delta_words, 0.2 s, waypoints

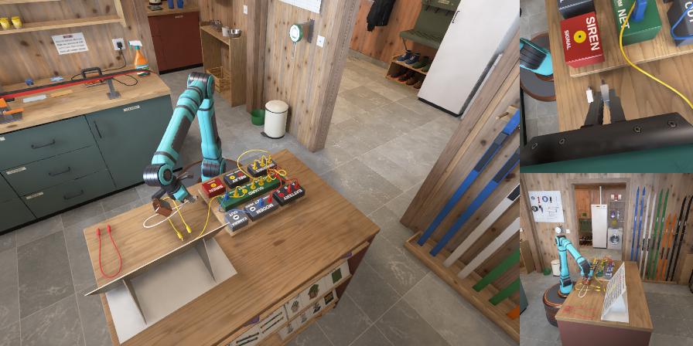R -263 918 825, 39 87 28, 58 0 -81, 12. Base. Camera 979, 3 67 74, 100 -4 0

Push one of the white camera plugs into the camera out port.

R up 7 ccw 1 tipleft 1 close 12 B500500500
